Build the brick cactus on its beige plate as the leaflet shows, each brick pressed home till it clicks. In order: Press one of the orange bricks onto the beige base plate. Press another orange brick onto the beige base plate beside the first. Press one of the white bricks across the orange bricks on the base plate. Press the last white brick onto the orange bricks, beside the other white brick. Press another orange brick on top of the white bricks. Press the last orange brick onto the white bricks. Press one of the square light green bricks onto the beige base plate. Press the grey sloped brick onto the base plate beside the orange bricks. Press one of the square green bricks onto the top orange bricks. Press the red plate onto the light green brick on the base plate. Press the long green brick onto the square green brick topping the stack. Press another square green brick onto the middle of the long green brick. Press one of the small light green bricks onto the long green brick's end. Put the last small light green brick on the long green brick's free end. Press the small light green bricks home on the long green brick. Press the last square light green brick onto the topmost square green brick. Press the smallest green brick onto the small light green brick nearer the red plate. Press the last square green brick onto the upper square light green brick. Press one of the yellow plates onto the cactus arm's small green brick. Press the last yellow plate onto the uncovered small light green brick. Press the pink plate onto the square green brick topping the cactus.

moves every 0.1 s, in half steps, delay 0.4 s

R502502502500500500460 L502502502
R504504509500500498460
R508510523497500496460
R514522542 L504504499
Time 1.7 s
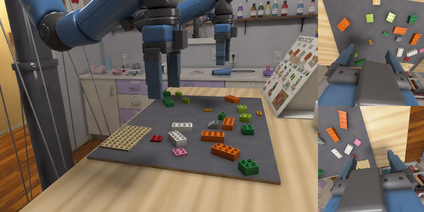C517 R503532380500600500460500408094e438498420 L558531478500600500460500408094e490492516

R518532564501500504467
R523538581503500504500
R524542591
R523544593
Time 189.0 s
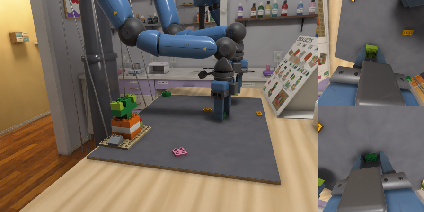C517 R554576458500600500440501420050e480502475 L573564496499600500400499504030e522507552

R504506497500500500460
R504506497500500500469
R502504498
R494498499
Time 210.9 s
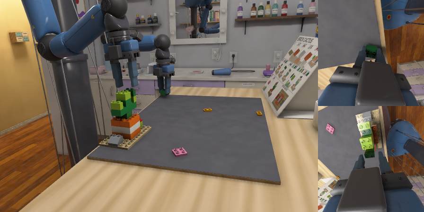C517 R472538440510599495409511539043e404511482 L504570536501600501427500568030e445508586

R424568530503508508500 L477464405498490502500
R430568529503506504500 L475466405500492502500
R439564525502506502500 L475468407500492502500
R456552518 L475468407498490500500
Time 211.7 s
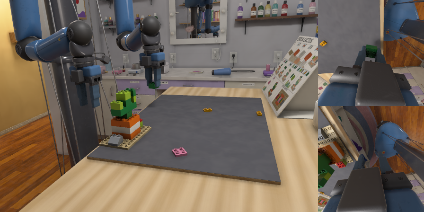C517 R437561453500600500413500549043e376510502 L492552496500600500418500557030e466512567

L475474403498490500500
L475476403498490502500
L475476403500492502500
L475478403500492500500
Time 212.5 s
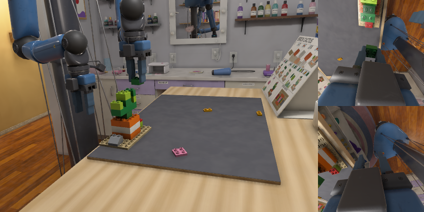C517 R434564454500600500413500550043e374509503 L479539453500600501411499545030e471502527

L491510459498496500500
L498510478
L503506493
hold
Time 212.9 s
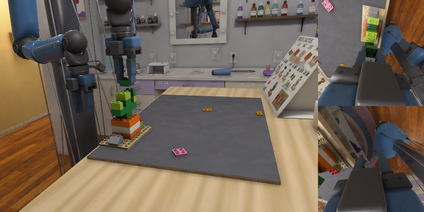C517 R434565453500600500413500550043e374509503 L473537434500600501408500540030e470492512

hold
hold
hold
hold
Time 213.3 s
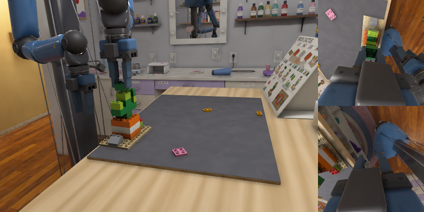C517 R434564453500600500413500550043e374509503 L472538429500600500408500539030e470490510

hold
L504506499
L504510499
L504510499
L504508501
hold
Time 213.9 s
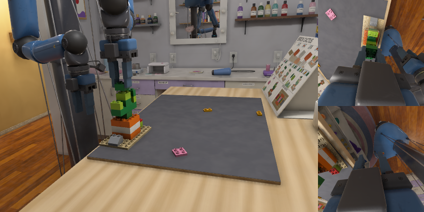C517 R434564453500600500413500550043e374509503 L472538429500600500408500539030e470490510

hold
hold
hold
hold
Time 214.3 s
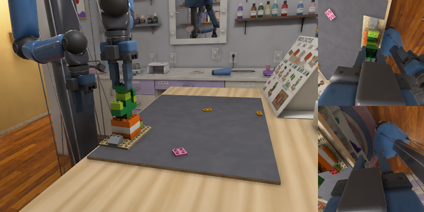C517 R434564454500600500413500550043e374509503 L472540429500600500408500539030e470490510

L504510499
L504518499
L502520502
L502522502
L504520501
hold
L504516501
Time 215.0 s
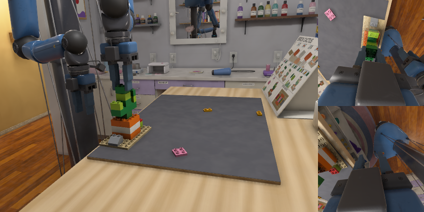C517 R434564454500600500413500550043e374509503 L472540429500600500408500539030e470490510

L504510501
L504506501
L504504501
hold
hold
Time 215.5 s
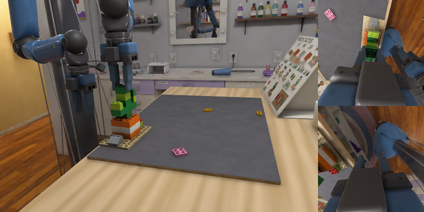C517 R434564454500600500413500550043e374509503 L472540429500600500408500539030e470490510

L504504501500500500519
hold
hold
hold
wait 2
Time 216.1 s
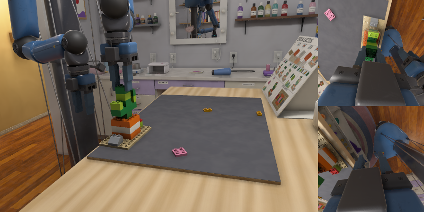C517 R434564453500600500413500550043e374509503 L472540429500600500408500539030e470490510

L502494500
L502478500
L516472509500498500500
L541474527500494500500
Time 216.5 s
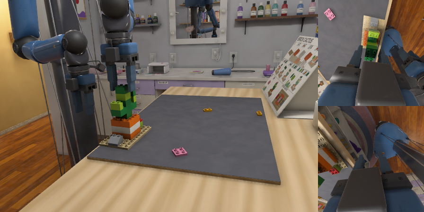C517 R434564454500600500413500550043e374509503 L473541429500600500408500539049e470490510

L565488545500490502500
L579506555500488502500
L584520558502486500500
L586528558502484500500
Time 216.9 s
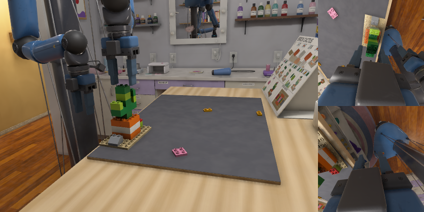C517 R434564453500600500413500550043e374509503 L476535432500600500407500537049e471491511

L583532556500484500500
L581534557500486500500
L581536557500486500500
L581538555500484500500
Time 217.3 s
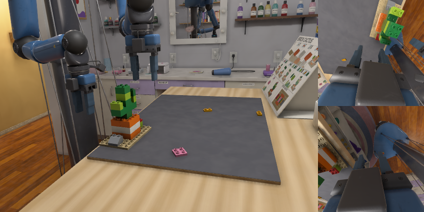C517 R434564454500600500413500550043e374509503 L493538444500600500404500527049e477497521

L581540555502484498500
L581542555502484498500
L579546553500486500500
L577548553500486500500
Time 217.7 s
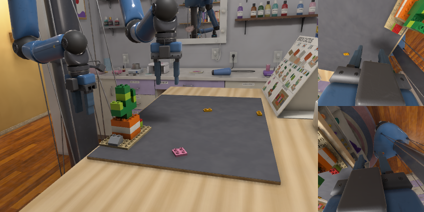C517 R434564453500600500413500550043e374509503 L508544455499600500401499517049e481501528

L577552553500484500500
L574554552500484500500
L569554547500486500500
L560554538502488500500
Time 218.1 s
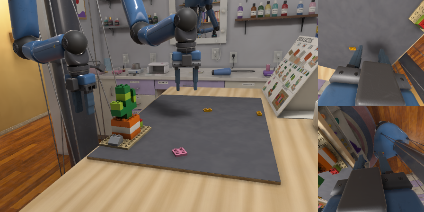C517 R434564454500600500413500550043e374509503 L527554469500600500400500504049e487503536

L546546528502490498500
L527536517500494498500
L514522508500496500500
L507510503500498500500
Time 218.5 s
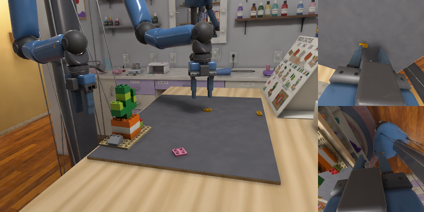C517 R434564454500600500413500550043e374509503 L542565479499600500400499493049e492503539

hold
L504504499
hold
hold
